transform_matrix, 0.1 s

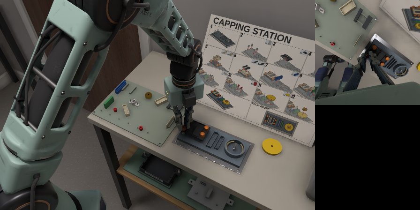R 360 -318 59, 0 1 -100, 26 -97 -1, 12. Base. Camera -205 -255 775, 67 1 -74, -5 -100 -6
matrix: 0.965 0.261 -0.004 0.360 0.261 -0.965 0.006 -0.318 -0.002 -0.006 -1.000 0.059; gripper: 0.012
base: 0.000 0.000 0.000

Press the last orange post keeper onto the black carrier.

matrix: 0.965 0.261 -0.004 0.360 0.261 -0.965 0.007 -0.318 -0.002 -0.008 -1.000 0.049; gripper: 0.008
